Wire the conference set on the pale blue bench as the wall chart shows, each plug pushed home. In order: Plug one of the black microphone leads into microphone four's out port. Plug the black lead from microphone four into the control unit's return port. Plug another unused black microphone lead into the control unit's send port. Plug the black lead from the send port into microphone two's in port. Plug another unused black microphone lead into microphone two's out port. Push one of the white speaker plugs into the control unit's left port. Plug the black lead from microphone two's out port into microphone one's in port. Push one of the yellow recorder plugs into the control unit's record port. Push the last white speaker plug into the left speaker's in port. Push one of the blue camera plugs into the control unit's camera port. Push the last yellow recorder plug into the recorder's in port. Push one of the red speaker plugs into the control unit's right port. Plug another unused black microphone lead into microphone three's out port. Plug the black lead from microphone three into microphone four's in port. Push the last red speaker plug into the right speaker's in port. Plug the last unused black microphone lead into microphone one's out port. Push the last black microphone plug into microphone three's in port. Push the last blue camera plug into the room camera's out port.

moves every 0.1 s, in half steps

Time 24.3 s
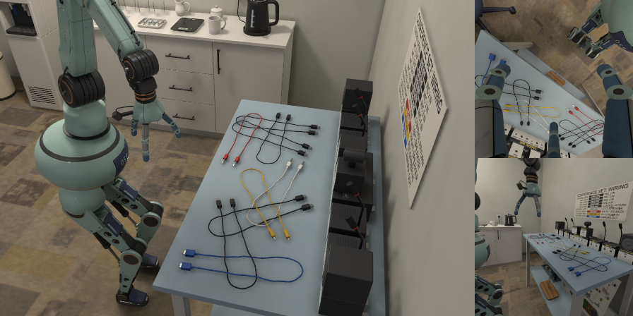C539 R437686504501600500508500600142t500418647i571541647m429541647e384581559

hold
B504501498
B514503494
B527505489
B540507483
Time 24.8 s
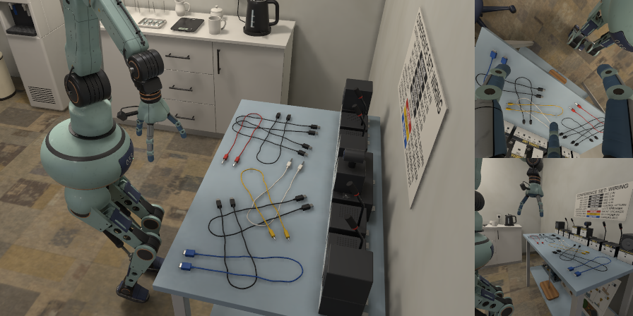C539 R443686504501600500510500599142t500418647i571541647m429541647e390581559

B550509478
B557510475
B560510474
B559510475
B556510477
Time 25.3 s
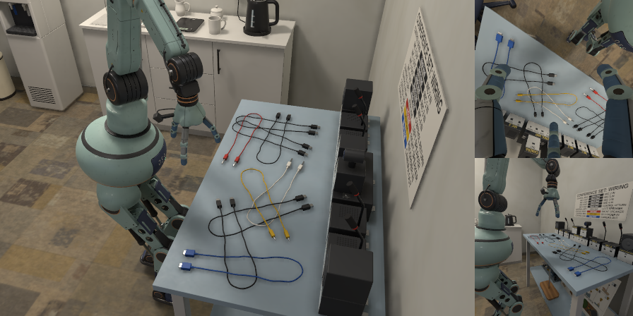C539 R470687500501600500520500598142t500418647i571541647m429541647e420581560

B549509479
B539507482
B527505488
B514502494
hold
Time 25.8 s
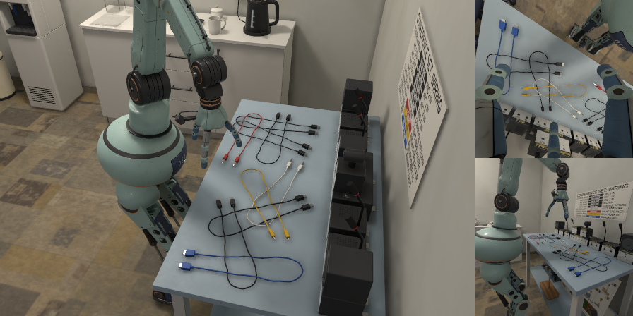C539 R483687496501600500524500597142t500418647i571541647m429541647e439581559

hold
hold
hold
hold
hold
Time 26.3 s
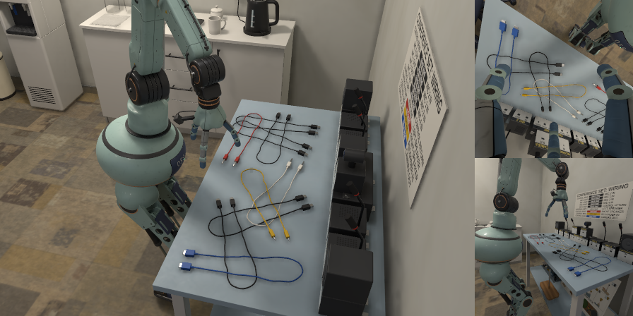C539 R482686496501600500524500597142t500418647i571541647m429541647e438581559

hold
R514510500501502502500t500507500i494497500m506497500
R532522499502508503500t500512500i490494500m510494500
R548534498506518505500t500511500i490494500m510494500
R556538496510530507500t500509499i491495499m509495499
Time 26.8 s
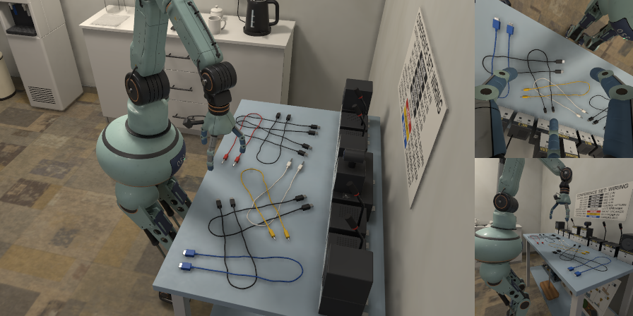C539 R490692496498600503534498594124t500430647i560535647m440535647e444582554

R561542496515542511500t500506500i491495500m509495500
R563544495518548512500t500505500i490495500m510495500
R561544496521550509500t500505500i490494500m510494500
R555540498523550508500t500507500i490494500m510494500
R551538496523552505500t500508500i490494500m510494500
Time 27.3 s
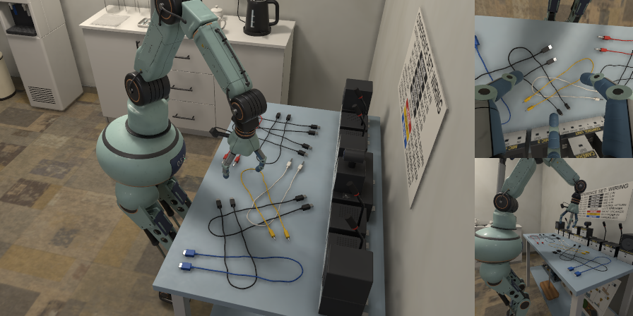C539 R506703496494597525573487568096t500440647i546527647m454527647e461593536

R548536495524552503500t500508500i490494500m510494500
R546536496524552500500t500508500i490494500m510494500
R545536497523552498500t500508500i490494500m510494500
R542536497524550495500t500509500i489494500m511494500
R542536497524552493500t500511500i491495500m509495500
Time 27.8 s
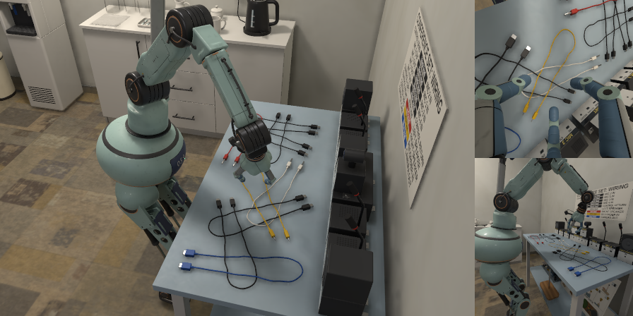C539 R519713496512588546595476522064t500452647i532518647m468518647e469604523

R540534498523552491500t500512500i495497500m505497500
R543536499522552489500t500512500i497498500m503498500
R544538500521550488500t500502499i498499499m502499499
R544540500520552486500t500508498i487492496m513492496
R546540499517552483500t500505500i499500500m501500500
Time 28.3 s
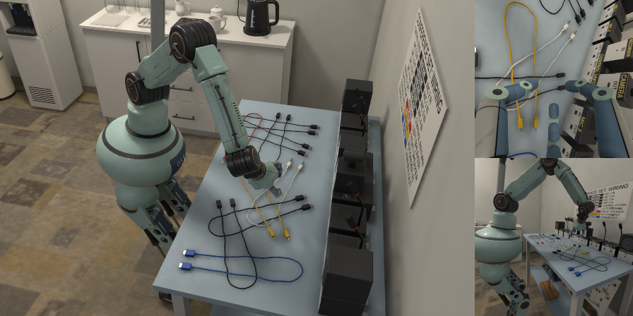C539 R532723495544575550590468470042t500465646i522513645m478513645e472612515

R548542502515552480500t500510498i491495497m509495497
R551544503514552478500t500502501i506503502m494503502
R550544501510546480500
R544542500507538485500
R538538502505530487500
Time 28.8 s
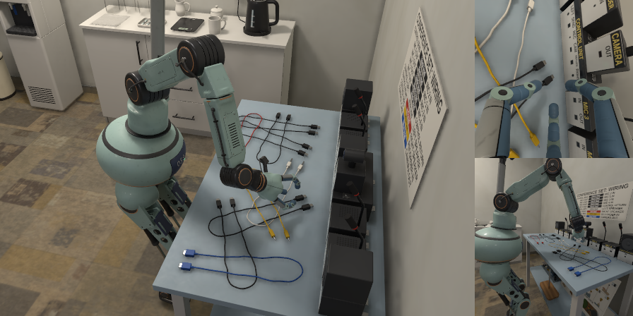C539 R547734495573560533563461433045t500469647i526515647m474515647e477620511

R530530503503520490500i501501500m499501500
R524526503501512494500
R520520503
R514514502499502498500
R506508501
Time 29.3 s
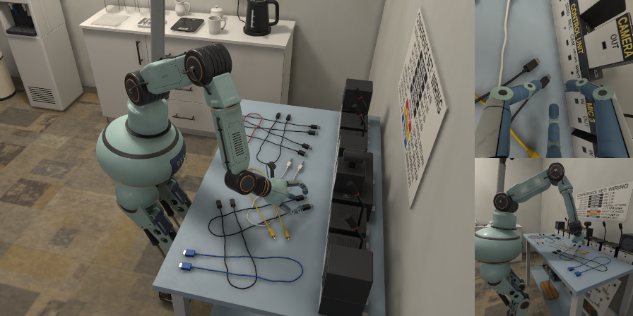C539 R552740496577557528556459428046t500469647i527515647m473515647e481626510

R503506500
hold
hold
hold
R509500506t500503499i497498499m503498499
R521502512t500507498i491495497m509495497
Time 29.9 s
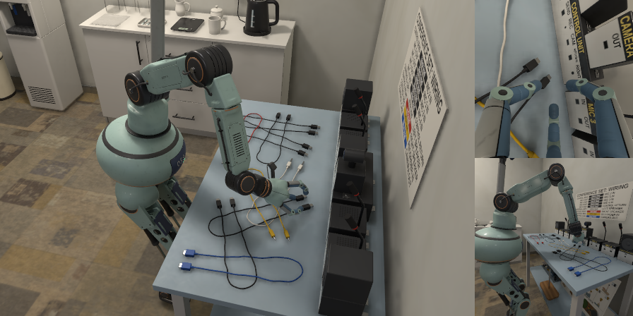C539 R553740496577557528556459428045t500470646i527515647m473515647e482627510

R529510516498500501500t500502499i497499499m503499499
R529520516t500505499i493496498m507496498
R520528510t500502502i499499502m501499502
R505534504
R500530500t500502501i499499502m501499502
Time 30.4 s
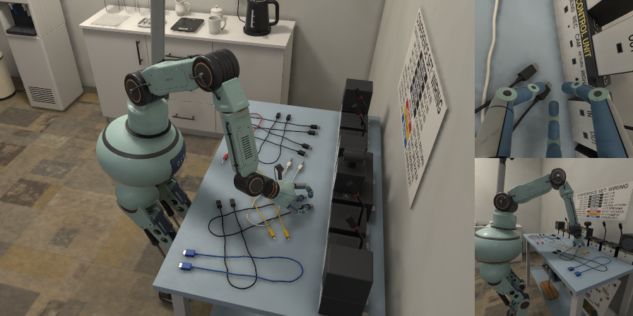C539 R559746499577558528556459428032t500476647i520511646m480512646e487632511

R500524500i498499499m502499499
R501516502t500508497i491495496m509495496
R500512500t500504499i496498498m504498498
R500512500t500508497i491495496m509495496
R500514500t500497501i503502502m497502502
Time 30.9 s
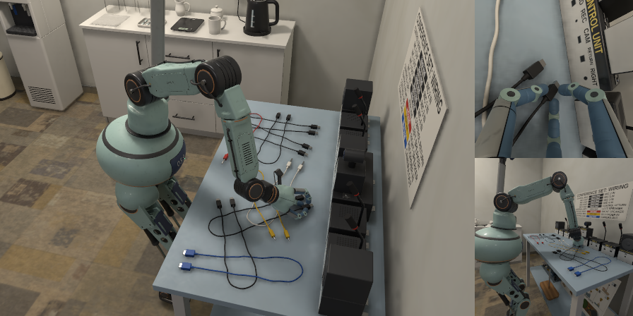C539 R559751499577558527556459428018t500482645i514508644m486508644e488636510

R500510500t500501500i499500500m501499500
Rt500502500i497498499m504496499
Rt500506497i489494494m511491493
R502506499t500508496i487493492m514490491
R502506499t500509496i489494494m514489491
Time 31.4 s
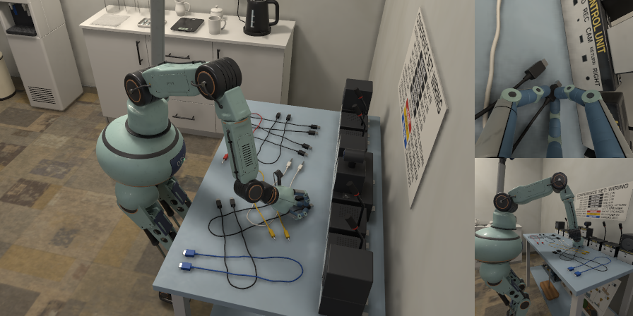C539 R559752499577557528556459428009t500485643i506504640m488510644e488636510

Ri494497497m513488492
Ri495497498
Rt500508497m513487491
hold
R499496498t500507497i496498498m511488492
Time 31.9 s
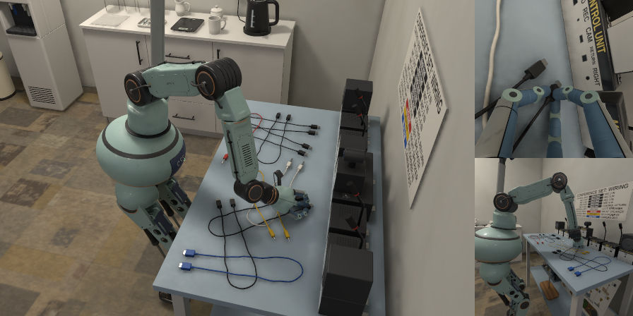C539 R559752499577557528556459428008t500486644i505503640m488509644e488637510

R500482497t500506498i497499499m509489493
R496462488500504500500t500504499i501501501m506491496
R489448474499508498500t500501500i505504503m502492498
R479448451500516497500i506505503m501493498
R472458427500522497500t500501500i505503503m500495499
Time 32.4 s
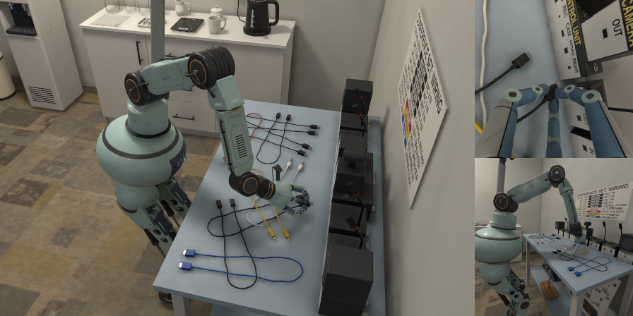C539 R556741491580556520549458423013t500482646i509506643m487507645e484628510

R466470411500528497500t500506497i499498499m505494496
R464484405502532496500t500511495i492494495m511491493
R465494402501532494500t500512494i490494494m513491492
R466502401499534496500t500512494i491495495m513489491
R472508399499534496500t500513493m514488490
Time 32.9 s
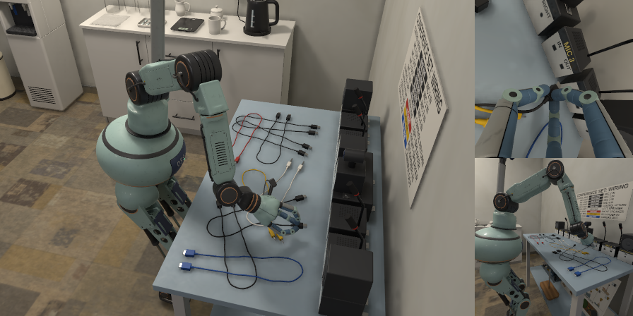C539 R546738463585553496523458412007t500484645i503502640m488508644e475627503

R481512401499530496500t500514492i494496496m516486488
R494516409498526497500t500514493
R512518425499520498500i496497497
R525518445499514498500i497498498
R529516465499508498500i498499499m514485489
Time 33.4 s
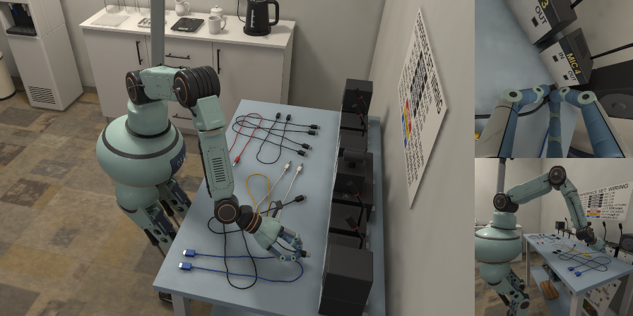C539 R548742443584551481505457410004t500484645i501500638m490508643e474636497

R524514483
R519508492m512483489
R512504496
R507502500
R504502499t500515492i499500500m512483488
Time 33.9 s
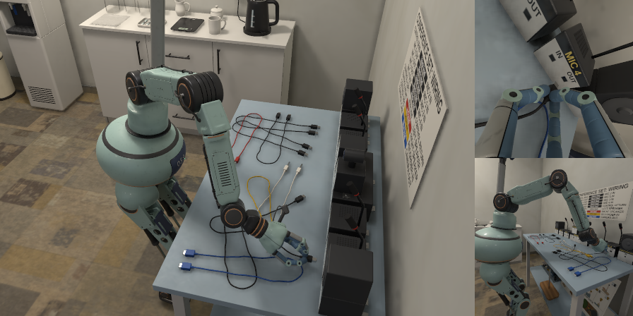C539 R551744441584550480504457410004t500484645i501500638m489508644e476640497

hold
hold
hold
Ri500501501m513482488
hold
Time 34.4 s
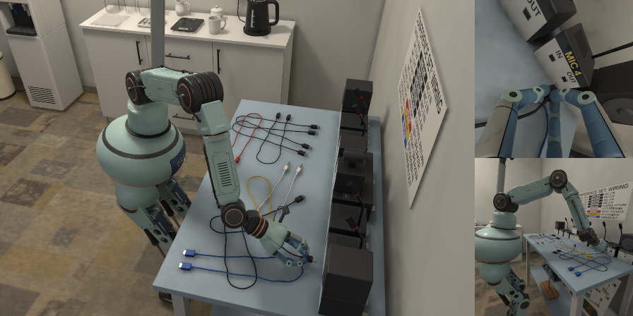C539 R552744441584550480504457410005t500484645i502501639m489508644e476640497

hold
Rm512481488
hold
hold
Ri497499497
hold
